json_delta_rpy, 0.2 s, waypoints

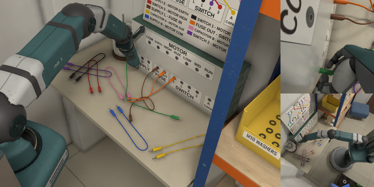R 812 -64 873, 80 28 -53, -39 -43 -81, 10, tips 17 29 106, 18 65 107, 6 44 69. Base. Camera -258 -393 1717, 69 19 -70, 27 -96 1

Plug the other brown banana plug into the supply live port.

{"arm": {"position": {"x": -41.2, "y": -1.4, "z": 20.0}, "rotation": {"roll": -0.2, "pitch": -0.1, "yaw": 0.5}, "grip": 0.10, "thumb": {"thumb_x": 0.5, "thumb_y": 0.4, "thumb_z": -0.2}, "index": {"index_x": -0.2, "index_y": -1.0, "index_z": 1.0}, "middle": {"middle_x": 0.0, "middle_y": -1.0, "middle_z": 5.0}}, "base": {"forward": 0.2, "left": 0.0, "turn_left": -0.1}}
